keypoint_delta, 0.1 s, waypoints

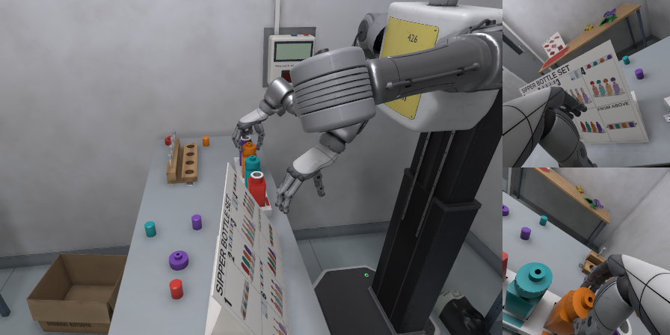R -5 544 1063, 0 100 -1, -100 0 -4, 44, tips 13 19 134, 26 80 136, 7 81 135, -12 47 60. L 130 489 675, 0 100 0, 89 0 46, 104, tips 9 10 133, 25 -112 135, 6 -113 135, -11 -113 131. Base. Camera 696, 0 51 86, 100 -1 0

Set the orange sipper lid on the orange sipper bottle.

R500502498481499478520500529t500501500i499500500m500499500r500499500 L500500500t500500500m500500500r500500500 B500500500
